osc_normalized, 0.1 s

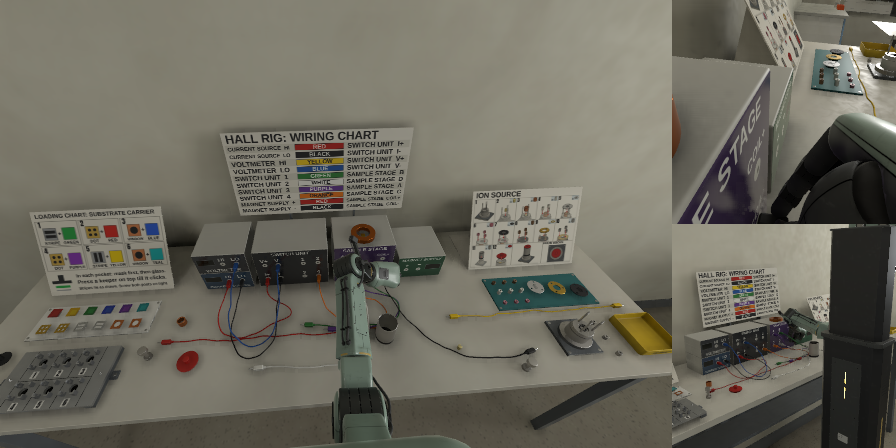R 242 675 58, 5 51 -86, 99 -13 -1, 0, tips 18 44 148, 22 69 151, 8 54 76, -13 51 67. Base. Head 86 42. Camera 36 82 841, 5 74 -67, 100 -7 0

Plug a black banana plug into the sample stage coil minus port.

[0.000, -0.003, 0.001, 0.000, 0.000, 0.000, 1.00, -0.005, -0.008, 0.001, -0.005, 0.008, 0.001, 0.000, 0.000, 0.000, 0.000, 0.000, 0.000, 0.000, 0.000, 0.000, 0.000, 0.000]
